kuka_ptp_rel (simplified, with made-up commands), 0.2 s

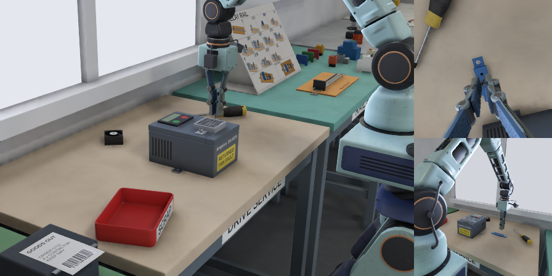R joints 3 35 -3 99 3 47 81, 535 -48 75, -1 0 -100, -100 -2 1, 9. Torso joints 380. Base. Camera -253 1296 593, 48 -80 -36, -85 -53 3

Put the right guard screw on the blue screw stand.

PTP_REL {A1 0.35, A2 2.07, A3 -0.01, A4 0.07, A5 0.26, A6 -2.12, A7 -0.54}
GRIP(0.0)
